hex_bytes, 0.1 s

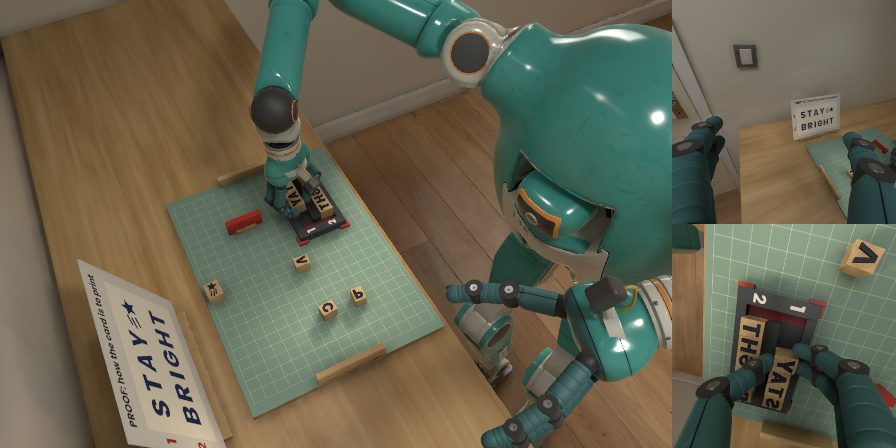R -114 856 731, 6 100 5, -73 8 -67, 20, tips 0 -19 146, 12 17 146, -12 19 147. L 106 522 245, -93 35 -10, -10 0 99, 126, tips 0 75 145, 12 -74 147, -12 -74 147. Base. Camera 904, -4 78 62, 100 5 0

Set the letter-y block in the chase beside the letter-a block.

7FE7F58107EF7F77EFDD6800800800800800800800800800800800800800800800000800800800800800800800800800800800800
